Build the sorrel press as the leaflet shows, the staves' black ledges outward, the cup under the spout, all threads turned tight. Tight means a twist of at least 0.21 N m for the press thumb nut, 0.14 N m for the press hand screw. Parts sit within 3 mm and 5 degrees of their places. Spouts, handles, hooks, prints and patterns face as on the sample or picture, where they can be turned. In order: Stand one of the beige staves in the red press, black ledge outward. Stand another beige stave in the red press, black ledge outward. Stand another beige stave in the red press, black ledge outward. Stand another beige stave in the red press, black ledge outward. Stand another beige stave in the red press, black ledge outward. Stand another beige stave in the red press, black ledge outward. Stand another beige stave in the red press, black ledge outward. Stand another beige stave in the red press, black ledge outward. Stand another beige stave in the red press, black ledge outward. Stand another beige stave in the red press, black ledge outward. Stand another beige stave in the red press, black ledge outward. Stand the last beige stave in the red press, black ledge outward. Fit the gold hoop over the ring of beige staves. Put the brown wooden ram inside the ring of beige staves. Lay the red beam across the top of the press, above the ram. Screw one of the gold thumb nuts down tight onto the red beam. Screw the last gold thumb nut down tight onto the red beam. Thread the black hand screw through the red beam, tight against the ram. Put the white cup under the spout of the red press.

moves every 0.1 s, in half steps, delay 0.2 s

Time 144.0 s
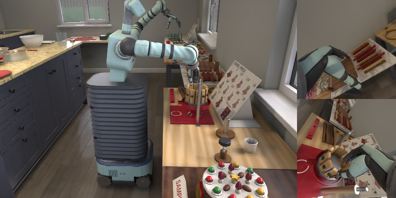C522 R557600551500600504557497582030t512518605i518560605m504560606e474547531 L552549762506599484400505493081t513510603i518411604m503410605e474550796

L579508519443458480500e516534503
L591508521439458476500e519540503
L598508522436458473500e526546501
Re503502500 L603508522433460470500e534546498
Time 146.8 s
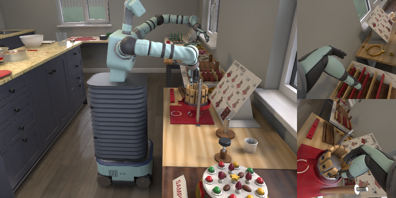C522 R558600551500600504557497582030t512518605i518560605m504560606e474546532 L605575740492596474419509557081t513510603i518411604m503410605e519534772

L493496517511500502500
L495496506
hold
hold
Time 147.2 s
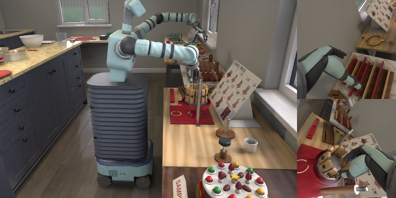C522 R558600551500600504557497582030t512518605i518560605m504560606e474546532 L604575747490598486418500557081t513510603i518411604m503410605e518531771

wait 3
L494496500
hold
hold
L497496500
Lm500501500
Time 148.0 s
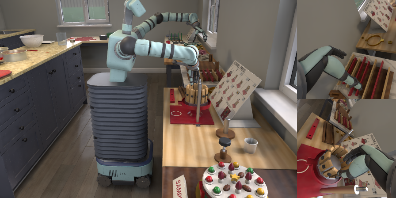C522 R558600551500600504557497582030t512518605i518560605m504560606e474546532 L604574747490598486418500558081t513510603i518411604m503410605e517531772

Li498500500m500516499
Li497500500m500537488
Li496500500m501547468
Li497500500m502536463
Lm501516473
